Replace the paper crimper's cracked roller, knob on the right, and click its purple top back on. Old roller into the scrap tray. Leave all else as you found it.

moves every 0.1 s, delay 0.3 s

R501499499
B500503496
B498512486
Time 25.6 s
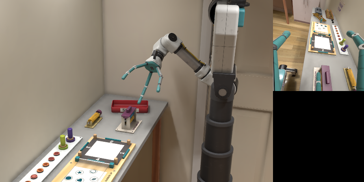C522 R506673675461548421418521553175t500404700i583548700m417548700e612678704

B497524472
B496536457
B495546445
B495553435
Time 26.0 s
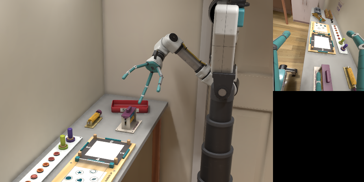C522 R506673676459548422420522555175t500404700i583548700m417548700e613678702

R499499495 B495558428
B495561424
B494562423
B495560425
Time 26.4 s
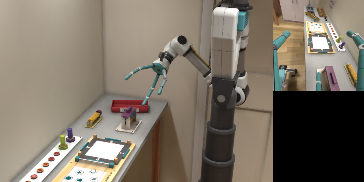C522 R509673668445548432432521570175t500404700i583548700m417548700e619678673

B495556431
B495550439
B496542448
B497531460
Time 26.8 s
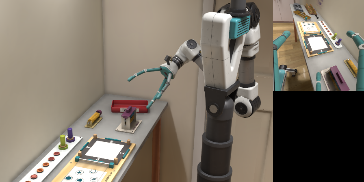C522 R511673660432548445449521583175t500404700i583548700m417548700e620678642

B498520475
B499508490
hold
hold
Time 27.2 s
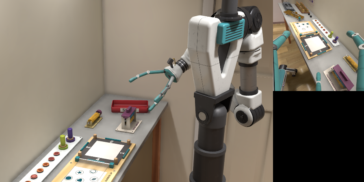C522 R511673656426549454459521589175t500404700i583548700m417548700e618678625

R498502507506498498500t500505500i495497500m505497500e506499517 B500501500
R492505509512495496500t500511500i491495500m509495500e509497535
R485509516520492493500t500512500i490494500m510494500e504496551
R480513521526489492500t500511500i491495500m509495500
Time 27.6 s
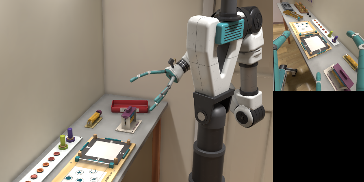C522 R513673658426549454459521589175t500405700i582547700m418547700e618678626

R478515526529487490500t500511500i490495500m510495500
R478516527530485489500t500511500i491495500m509495500
R478515528529484488500t500511500i491494500m509494500e483482569
R478516528528483487500t500511500i491494500m509494500e482477569
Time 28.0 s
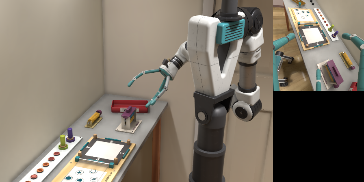C522 R508678663434563460452505588148t500420700i570540700m430540700e618677638

R478516528527482486500t500511500i490494500m510494500e479473569
R478517528526481485500t500511500i490495500m510495500e475469566
R479517528524480484500t500511500i490495500m510495500e468469558
R479517528523479484500t500511500i490494500m510494500e462469548
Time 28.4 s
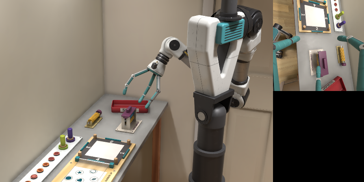C522 R502684674450583473435485575119t500435700i558533700m442533700e612672660

R478517527521479483500t500511500i490494500m510494500e459466544
R479516525519479483500t500512500i490494500m510494500e459466538
R483513522515483485500t500512500i490494500m510494500e464471528
R488510517511487489500t500512500i490494500m510494500
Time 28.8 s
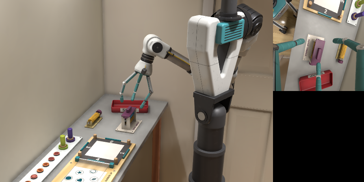C522 R495692686474596491415482549086t500451700i543525700m457525700e597659683

R493505509507492493500t500512500i489494500m511494500
Rt500513500i489494500m511494500
Rt500506500i490494500m510494500
Rt500505500i495497500m505497500
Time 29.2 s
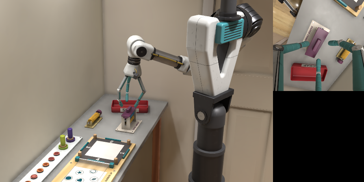C522 R491697693488599501406489533060t500465700i532519700m468519700e588652689

Rt500503499i497498499m503498499
Rt500510498i491495497m509495497
Rt500501500i499499500m501499500
Rt500498501
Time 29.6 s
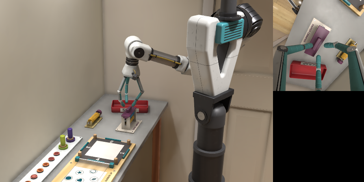C522 R491697693490599503405490530036t500476700i522512700m478512700e586651690

R500498497
hold
hold
hold
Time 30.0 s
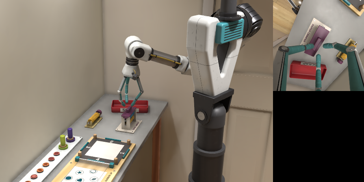C522 R491697693490599503405490530032t500477700i520511699m480511699e586651690

hold
R501505497
R502510495
R502515495
R502515496t500503500i497499500m503499500
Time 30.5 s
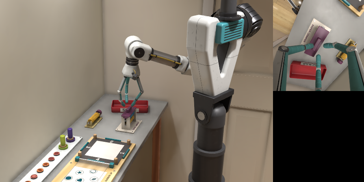C522 R491697693490599503405490530033t500477700i520511700m480511700e586651690

R501513497t500509500i492496500m508496500
R500509498t500512500i489494500m511494500
R500505498t500508498i490494497m510494497
Rt500518493i478487490m522487490
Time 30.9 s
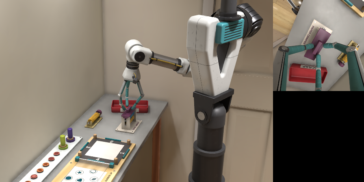C522 R492702692490599503405490531026t500481700i517510700m483510700e587653689

Rt500528487i468480482m532480482
Rt500529487i469479483m531479483
R499499499t500529487i474478484m527478484
Rt500528488m525477484
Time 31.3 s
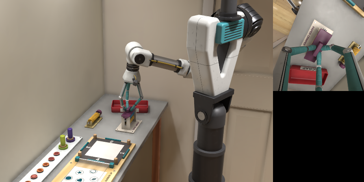C522 R492704692490599503405490531008t500487698i506507697m494507697e588653688

R499498499i475477484
R499497499i476477484m525477484
R500496499
R500494499i476476484m524476484
R501493498
R502493498
R503493497i478476485m523476485
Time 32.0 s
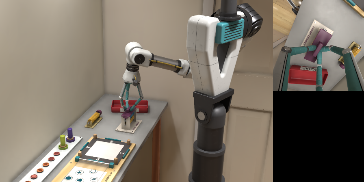C522 R492703692490599503405490530007t500487698i505506697m495506697e587653688

R505493497
R505492497
R505490497t500530487i479476485m521476485e505494508
R504487497e504490512
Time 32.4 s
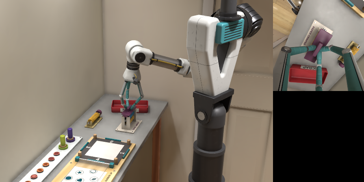C522 R492701692490599503405489530007t500486698i505506697m495506697e588653689

R503484498e503487515
R501486499i480476486m520476486e502489512
hold
R500495499
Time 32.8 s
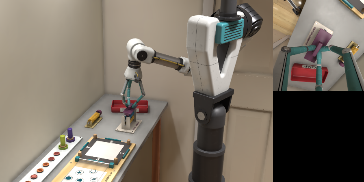C522 R494698691490599503405489530006t500485698i505505696m495505697e589650692

Ri481476487m519476487
hold
Ri482476487m518476487
R499499498500501501500t500529488i486477489m515477489
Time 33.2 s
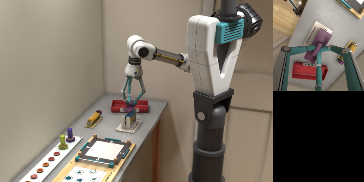C522 R494695691490599503405490530006t500485698i505505696m495505697e589649693

R493499494502503503500t500525490i491480492m509480492
R484499489504506506500t500522492i494482495m506482494
R469500481508511511500t500521493i496485496m504484496
R457502474511516515500t500520493i497487496m504487496
R450509471513520519500t500519494i497488497m503488497
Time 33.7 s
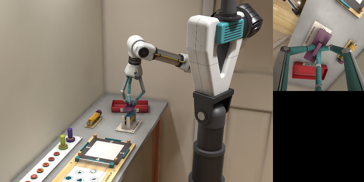C522 R492695690487599505407486533008t500484698i506504697m494504697e588650692

R450518470514522521500t500518494i497489497m503489497
R455532472515523522500i498489497m502489497
R462541475515522522500e495528455
R471546479514520520500t500517494i498490497m502490497e499525459
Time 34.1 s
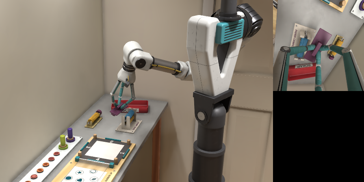C522 R478697684474595519417468546009t500483699i507504697m493504697e583654686

R479544484512516517500
R488536490508510512500
R494527494505505507500t500513496i498493498m502493498
R498518497t500504499i500498500m500497500
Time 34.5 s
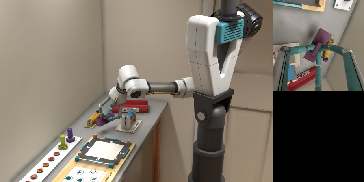C522 R465709678461582542440443557009t500483699i507504697m493504697e580664671

R500513499t500499500i501500500m499500500
Rt500499500i501500500m499500500
Rt500499500i502501500m498501500
Rt500498500i503501500m497501500
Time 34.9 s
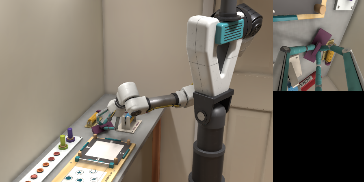C522 R462719677458576549449435557011t500482699i508505697m492504697e580668664

Rt500496500i505501500m495501500
Rt500498500i505501500m495501500
Rt500501499
R502496496m499500500
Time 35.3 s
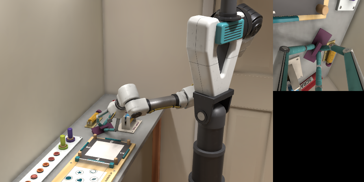C522 R462720677458576549449435557017t500479699i510506697m490506697e581668664

R505489492t500502500i500499500
R510480489499501500500m501500500
R515470488497502501500i499500500e509500503
R520461493493504502500t500494500i508505501m492505501e513500507
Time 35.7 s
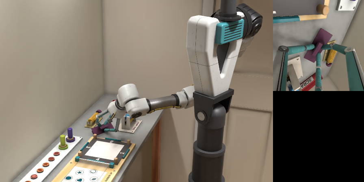C522 R463719677458576549449435557020t500480698i513507697m487507697e581668664

R524450502488508504500t500488501i514509502m486508502e516499510
R531446511482511506500i513508502m487508502e522499511
R537447519479513507500m492505501
R546460524477514507500t500498500
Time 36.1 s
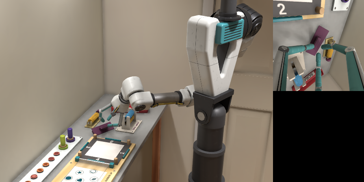C522 R469708674458579545453438563035t500474699i520511698m480511698e585668665

R553479529476514507500i501501500
R556502530477514507500
R553520529478513507500e569498499
R540532524482511506500e558497496
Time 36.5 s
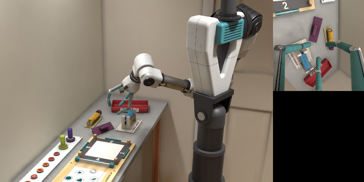C522 R480695679457584532467452581050t500468700i527515699m473516699e592668668

R521537518487508504500e538498495
R504535511493505502500
R494529506497503501500
R491521503t500506500i496497500m504497500
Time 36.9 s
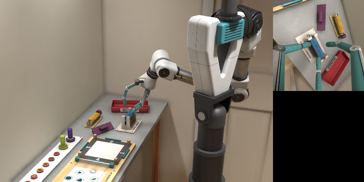C522 R497703689454587516483473595051t500468700i527516699m472516699e616668667

R492515501t500511500i491495500m509495500
R495509500t500501500i499499500m501499500
R497504500t500505498i493496498m507496498
Rt500510497i487493496m512493496
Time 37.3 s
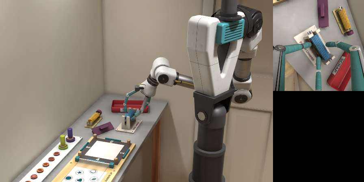C522 R495712690453587515486476596040t500474700i523513699m476513699e616669665

Rt500512497i486492496m514492496
Rt500510498i487492497
Ri487491496
Rm510496497
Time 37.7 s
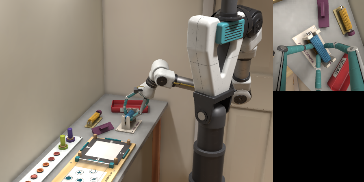C522 R494713691453587515486476596030t500478698i520512698m482509698e616669665

hold
Rm509497498
R500498499
R500493499
R500486499
R500478499
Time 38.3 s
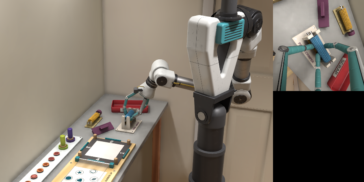C522 R494713691453587515486476596028t500480698i520512699m484507697e616669665

R500473499
R500475498
R501480498
R501487498
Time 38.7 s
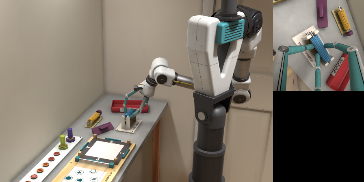C522 R494710691453587515486476596028t500480698i520512699m484506698e615669665

R500493499
hold
hold
hold
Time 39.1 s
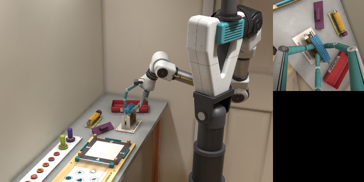C522 R495703691453587515486476596027t500480698i520512699m484506698e614668667

R493494504500500498500
R484491511499499496500
R469492522498499493500e456490524
R458499531497499491500
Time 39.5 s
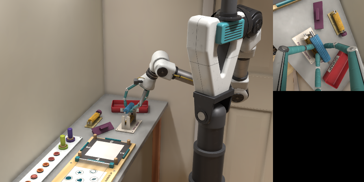C522 R494702691454587515486476596027t500480698i520512699m484506698e613668667

R455515534497499489500
R458531531497499488500
R468542523498499489500
R477544516498500491500
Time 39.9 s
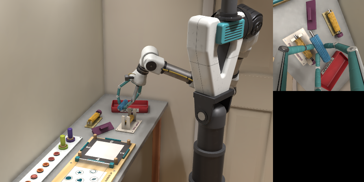C522 R483703700462592512482480596027t500480698i520512699m484506698e596664675

R486538509499500494500
R493529505t500505499i490493497m507499498
R497520501t500502499i496498499m502500499
R500513500t500499500i501500500m499500500
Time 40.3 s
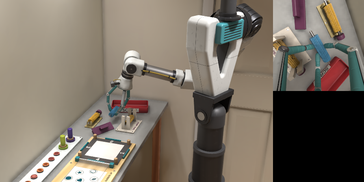C522 R474717707473596509480485597027t500480698i520512699m484506698e581661676

Rt500499500i501500500m499501500
R500502499t500498500i501500500m499501500
Rt500498500i502501500m498502500
Rt500494500i505503499m494504500
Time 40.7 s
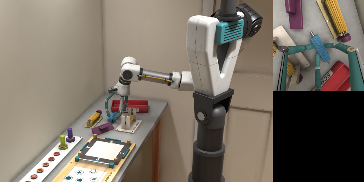C522 R474723707474596509480486597031t500479698i522513699m483507698e580662675

Rt500494501i505502500m493506501
Rt500495501i503501500m494505501
Rt500497501i500499501m496504502
R502494498t500497501m498502501
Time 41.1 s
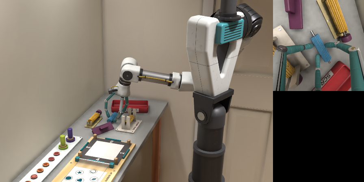C522 R474723707474596509480485597039t500474698i525515699m479510698e580662675

R504486498
R507475496m500501500e507497508
R510465494500500501500
R514455491501500502500t500498500i501501500m498502500
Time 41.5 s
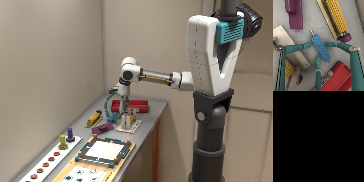C522 R474722707474596509480485597047t500470700i527515700m474514700e581662675

R519446487501500505500m498501500
R528445480502500507500
R539452471502501508500
R548469465502501509500
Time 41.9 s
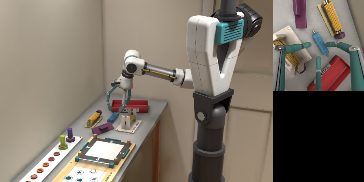C522 R478709705471595510480484597050t500468700i527515700m473516700e585661677

R551489462502501509500e567513481
R545513466502500509500
R532533475502500508500
R515545486502500506500
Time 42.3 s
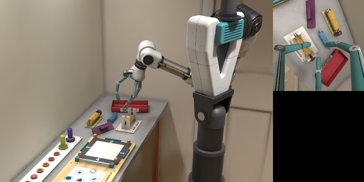C522 R492697696462591512483480596051t500468700i527516700m472516700e603666674

R500547495502500504500
R491540500501500503500
R488532502
R489522501t500506500i495497500m505497500
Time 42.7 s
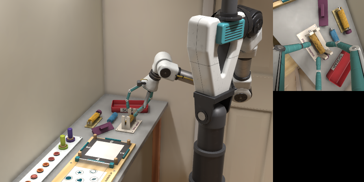C522 R499709690454588514485476596051t500468700i527516700m472516700e618668666

R492515501t500512500i490494500m510494500
R495508501t500504499i495497499m505497499
R498504500t500508498i489494497m510494497
Rt500511496i485491495m514492495
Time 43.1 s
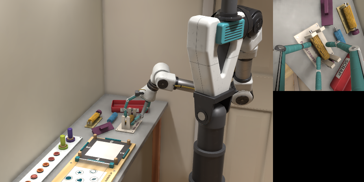C522 R495718691453587515485476596039t500474700i523513700m477513700e617670663

hold
Rt500507498i488493497m509497498
Rt500504499i490494497m505499499
R500499499t500505499i488493497m506499499
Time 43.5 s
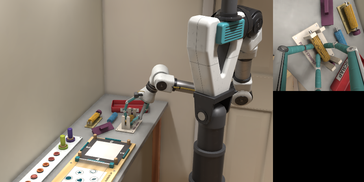C522 R495719691453587515485476596028t500480698i520512699m484507697e617670663

R500492499t500507499i487492496m508498498
R500482499t500508498i485492495m509497497e499496508
R499471499t500504499i490494497m505499499e497495511
R499463499
R500457499t500504499i490493497m506499499
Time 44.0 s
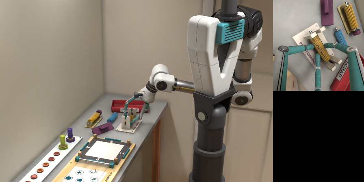C522 R495717691453587515485476596028t500480698i520512699m484507698e616670663

R500453500500501500500t500506499i488492497m508498498
R499455505500505499500t500507498i487491496m509498497
R498461512500510499500t500508498i486491495m510498497
R496477525499518499500t500507498
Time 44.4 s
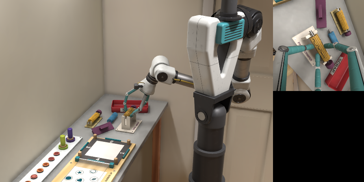C522 R495705691453587515485476596028t500480698i520512699m484506698e614668667

R495492536498525498500
R494504544498531498500e469502497
R493509548498534498500e465501497
R492512548499535498500e463500498
